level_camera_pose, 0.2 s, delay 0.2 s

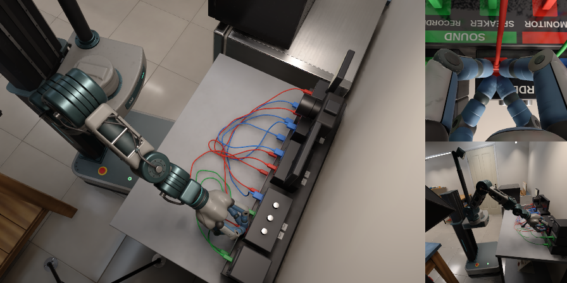R 97 906 108, 71 61 -35, 70 -56 44, 7, tips 0 -17 154, 17 0 155, 0 9 152, -8 0 152. Base. Camera 1035, 2 93 38, 100 -2 0
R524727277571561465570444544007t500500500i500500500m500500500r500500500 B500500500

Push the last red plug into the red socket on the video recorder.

R521726279571560464570444544041t500479502i521500502m500523504r476500504
